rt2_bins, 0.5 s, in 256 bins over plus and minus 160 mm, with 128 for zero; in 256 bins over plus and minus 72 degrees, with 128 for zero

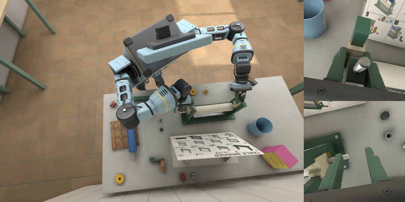R 427 -104 1075, 23 -14 -96, -51 -86 0, 36. L 612 252 1065, 66 -38 -64, -50 -87 0, 26. Base. Camera 578 -397 1962, -31 21 -93, 59 81 -2

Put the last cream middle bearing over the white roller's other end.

0 128 128 128 128 128 128 172 128 128 107 128 128 128 254 128 128 128
